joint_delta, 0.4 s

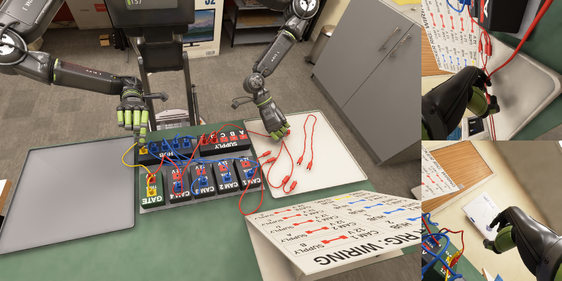R joints 71 30 -118 110 -44 -92 100, 532 -75 188, 91 -7 -40, 41 29 87, 19, tips 15 23 124, 15 70 125, 6 44 75, -10 40 66, -22 39 59. L joints 58 63 -102 106 0 -69 59, 458 413 16, 12 68 -73, -99 17 0, 14, tips 17 -27 107, 18 -67 108, 6 -44 74, -10 -40 66, -21 -39 59. Torso joints 430. Base. Camera 848 23 625, -54 16 -82, 21 98 5

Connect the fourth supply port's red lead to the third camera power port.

R500500500500500500500499t500500500i500500500m500499500r500500500l500500500 L522530516540530496469501t500500500i501501500m500500500r500500500l500500500 B500500500
